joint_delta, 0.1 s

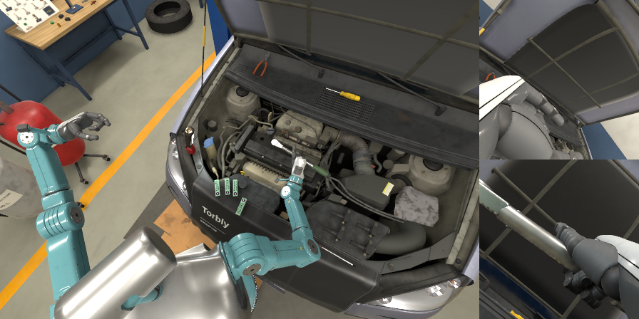R joints -17 42 14 83 -90 -47 135, 394 -687 1019, 63 -70 -32, 21 -24 95, 0, tips 63 99 77, 23 41 60, 6 42 52. L joints 97 1 -2 23 97 -99 27, 532 39 1459, -73 -68 -1, -68 73 0, 25, tips 15 -19 124, 15 -74 125, 6 -43 74. Torso joints 397. Base. Camera -33 -241 2006, 46 -13 -88, -38 -92 -7

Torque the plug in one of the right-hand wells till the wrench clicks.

R496505497502487495529500t501497503i500503496m500505500 L498501501504501499502501t500501500i500501500m500500499 B500500500
